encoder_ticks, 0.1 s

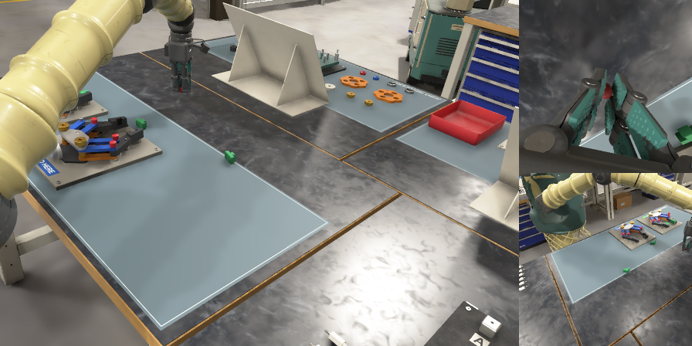R joints 116 9 13 51 -18 -67 98, 1005 -271 71, 0 -1 -100, -100 5 0, 11. Torso joints 561. Base. Camera -342 -632 648, 84 5 -54, 12 -99 9
3363,2151,2201,2623,1842,1289,3163,11,561,0,0,2048

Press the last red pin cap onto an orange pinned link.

3411,2150,2202,2681,1840,1295,3181,0,561,0,0,2048
